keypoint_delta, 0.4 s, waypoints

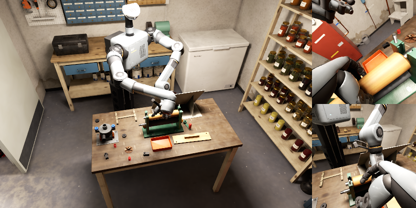R 0 965 993, -55 83 11, 40 14 91, 19, tips 17 22 123, 26 71 125, 6 44 75, -13 40 66. L 67 1099 1121, -1 99 15, -21 -15 97, 42, tips 17 -17 123, 26 -76 125, 6 -77 124, -15 -76 121. Base. Camera 1288, 1 66 75, 100 -1 0

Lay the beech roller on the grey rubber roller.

R501499502497500495500501503t500500500i500500500m500500500r500500500 L500522502503502486497498514t505453481i498528492m500517494r501508498 B500500500
